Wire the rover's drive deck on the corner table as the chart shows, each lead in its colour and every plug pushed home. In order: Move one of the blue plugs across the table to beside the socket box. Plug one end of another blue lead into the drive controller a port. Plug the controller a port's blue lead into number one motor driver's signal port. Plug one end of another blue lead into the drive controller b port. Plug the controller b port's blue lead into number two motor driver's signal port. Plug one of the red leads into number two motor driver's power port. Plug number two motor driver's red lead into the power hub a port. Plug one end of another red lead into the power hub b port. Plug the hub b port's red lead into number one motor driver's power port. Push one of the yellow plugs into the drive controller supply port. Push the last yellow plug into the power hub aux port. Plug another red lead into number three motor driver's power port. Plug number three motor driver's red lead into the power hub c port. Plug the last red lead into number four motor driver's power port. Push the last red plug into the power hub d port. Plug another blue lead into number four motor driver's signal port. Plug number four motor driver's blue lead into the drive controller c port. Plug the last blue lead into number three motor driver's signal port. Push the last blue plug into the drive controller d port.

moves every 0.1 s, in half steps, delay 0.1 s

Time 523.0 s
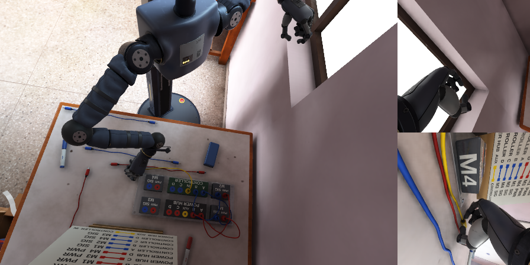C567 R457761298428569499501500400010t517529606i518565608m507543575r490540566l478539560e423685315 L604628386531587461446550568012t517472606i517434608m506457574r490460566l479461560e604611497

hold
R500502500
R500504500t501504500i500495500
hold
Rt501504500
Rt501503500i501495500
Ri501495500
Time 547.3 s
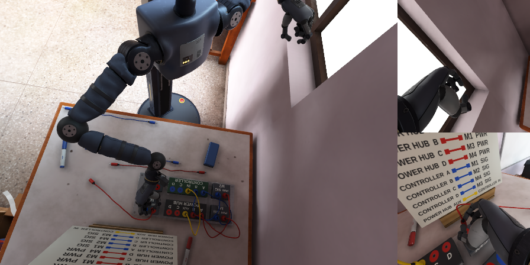C567 R490741251539571442417500444003t517534606i518558608m507545562r489543556l478542551e421685317 L604628386531587461446550568012t517472606i517434608m506457574r490460566l479461560e604611497

R498508501t502514492i503487493r500500499l500500499
Rt501509495i502492496
hold
hold
hold
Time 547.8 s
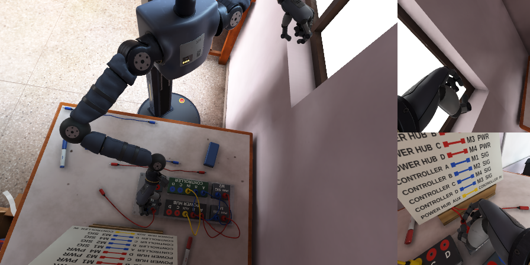C567 R490743251539571442417500444003t517534606i520558608m507545562r489543555l477542550e421686317 L603628386531587461446550568012t517472606i517434608m506457574r490460566l479461560e604611497

hold
R498506501504500501500
R498514501509500504500
R500516500
R500516500
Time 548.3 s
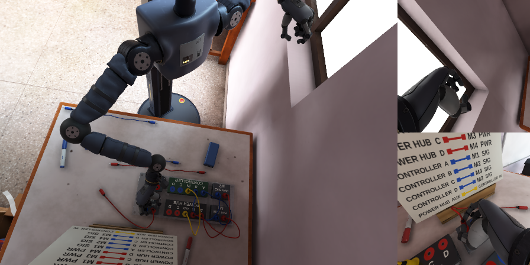C567 R490746251538574445417501444003t517534606i519558608m507545562r489543555l477542550e421686317 L603628386531587461446550568012t517472606i517434608m506457574r490460566l479461560e604611497

hold
hold
hold
R500502500
R501504502
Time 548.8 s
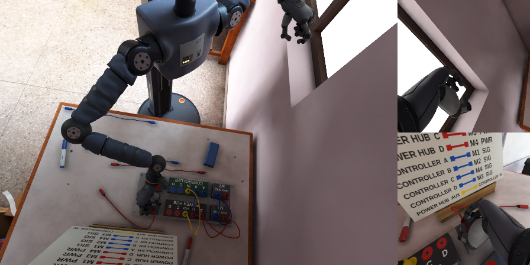C567 R489747251538574445417501444003t517534606i519558608m507545562r489543555l477542550e422687317 L603628386531587461446550568012t517472606i517434608m506457574r490460566l479461560e604611497

R501508502
R501512502t502511494i501490494l501500501
R498514501t502513494i501488493
R498514501t502514493i502486492
R499514502t502516492i504484490
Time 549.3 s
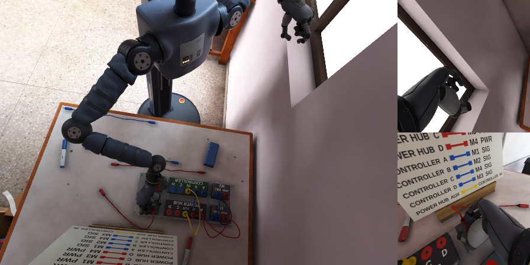C567 R489748252538574444417500444003t519534606i518558608m507545562r489543555l478542551e422687317 L604628386531587461446550568012t517472606i517434608m506457574r490460566l479461560e604611497

Rt501518490i504483489
R503514503t501519490i504482489
R504514501
R504512499
R501512498
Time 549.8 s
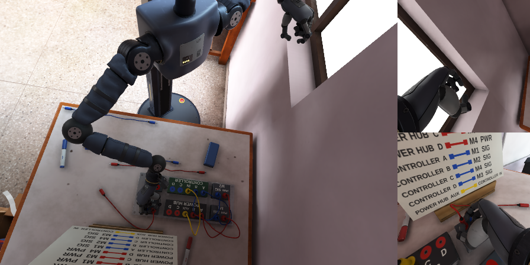C567 R490749252538574444417500444002t520534606i518558608m507545562r489543556l478542551e422688317 L603628386531587461446550568012t517472606i517434608m506457574r490460566l479461560e604611497

R500512500
hold
hold
hold
hold
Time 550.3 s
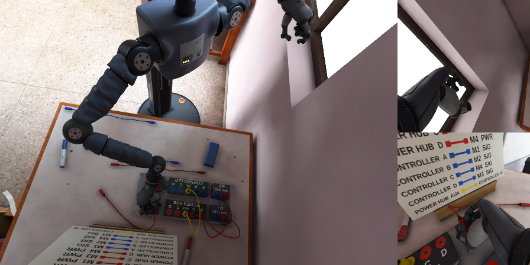C567 R490749251538574444417500444002t520534607i518558608m507545562r489543556l478542551e422688317 L603628386531587461446550568012t517472606i517434608m506457574r490460566l479461560e604611497

hold
Rt499518488i504482488
hold
hold
R501502502
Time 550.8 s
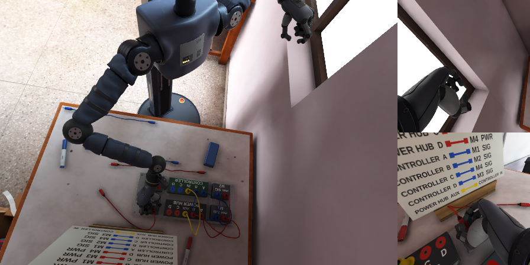C567 R490749251538574444417500444002t520534607i518558608m507545562r489543556l478542551e422688317 L604628386531587461446550568012t517472606i517434608m506457574r490460566l479461560e604611497

R500498500500500500500
R501496498495500497500
R501494496490500495500t498517489i503484489
R501494498t497512492i502488492l500500499
Rt497508495i502491495
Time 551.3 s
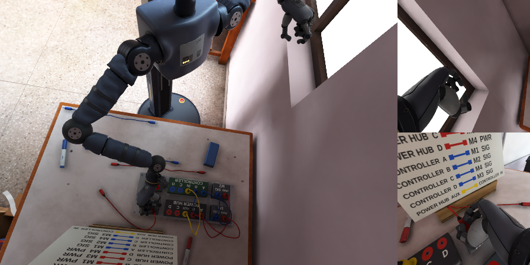C567 R490748251539571442417500444003t518534607i518558608m507545562r489543555l478542551e422688318 L603628386531587461446550568012t517472606i517434608m506457574r490460566l479461560e604611497

R500498500499500498500
R500500500l501500500
hold
hold
hold
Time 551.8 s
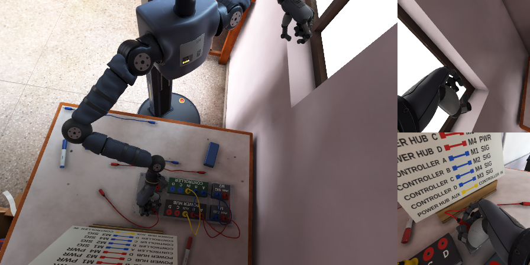C567 R490748251540570441417501444003t516534606i520558608m507545562r490543555l478542550e421688318 L603628386531587461446550568012t517472606i517434608m506457574r490460566l479461560e604611497

hold
R502500501
R505500503
R507502502
hold
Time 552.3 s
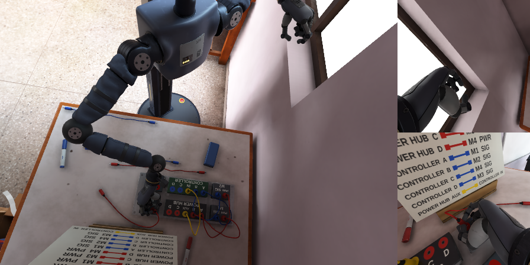C567 R490748251540570441417501444003t516534606i520558608m507545562r490543555l478542550e422688318 L603628386531587461446550568012t517472606i517434608m506457574r490460566l479461560e604611497

R502504499
R500506500
hold
Rt502509496l500500501
hold
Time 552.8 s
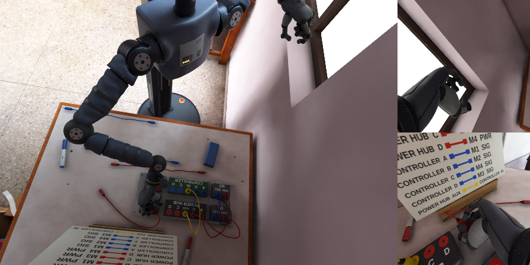C567 R491749251540570441417501444002t516534606i520558608m507545562r490543555l478542550e422689318 L603628386531587461446550568012t517472606i517434608m506457574r490460566l479461560e604611497

hold
hold
R499500502
R497500503
R497500503
